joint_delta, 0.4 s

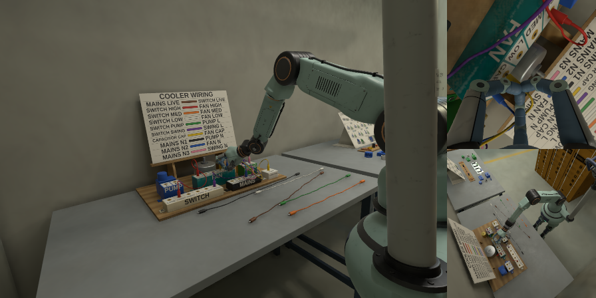R joints 7 53 89 140 35 -157, 746 0 914, 84 26 -47, 45 15 88, 0, tips 0 -8 129, 7 2 134, -8 2 134. Torso joints 299. Base. Camera -175 567 1227, 82 -53 -22, -55 -83 -6

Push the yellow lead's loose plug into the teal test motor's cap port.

R498512482476470524504t500508494i479490482m521491482 B500500500
